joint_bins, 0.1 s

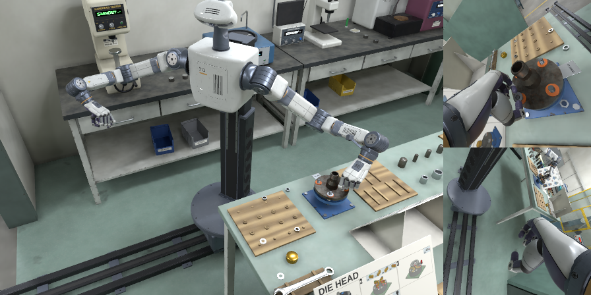R joints 17 65 -5 92 -74 99 76, 440 -421 968, 24 9 -97, -36 93 0, 22, tips 16 21 107, 17 72 108, 7 44 74, -10 40 66, -22 39 60. L joints -36 38 76 85 83 -96 -70, 172 672 899, 1 0 -100, -94 33 -1, 11, tips 18 -29 107, 18 -63 108, 6 -45 63, -10 -43 56, -22 -42 51. Torso joints 725. Base. Camera 1307 775 1906, -67 -41 -61, -52 85 -1

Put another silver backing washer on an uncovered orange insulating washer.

128 128 128 128 128 128 128 59 128 128 128 128 128 128 128 128 128 128 128 128 128 128 128 129 127 127 127 127 129 127 0 128 128 128 128 128 128 128 128 128 128 128 128 128 128 128 128 128 128 128
